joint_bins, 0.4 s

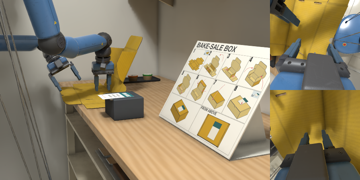R joints -35 13 82 8 -87 -46, 444 76 892, 3 19 -98, 99 -15 0, 46. L joints 11 -35 122 30 -68 -111, 307 154 912, 41 -39 -82, -90 -3 -43, 94. Torso joints 805. Base. Camera -77 -1403 1196, 41 89 -20, 91 -42 -1

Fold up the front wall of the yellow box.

128 128 128 128 127 128 124 131 125 130 127 119 96 255 128 128 128 128
